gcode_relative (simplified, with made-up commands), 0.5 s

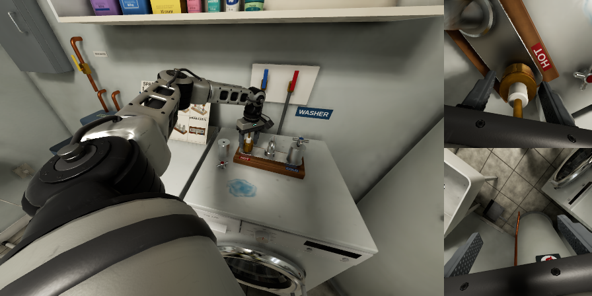R 358 -310 420, 0 0 -100, 0 100 0, 110. L 501 443 83, 0 0 -100, -98 18 0, 63. Base. Head 55 38. Camera 90 70 475, 46 64 -61, 82 -58 0

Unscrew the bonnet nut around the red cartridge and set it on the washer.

T2 G91 G1 X0.1 Y0.0 Z-0.3 A0.0 B0.0 C0.0 S37.0
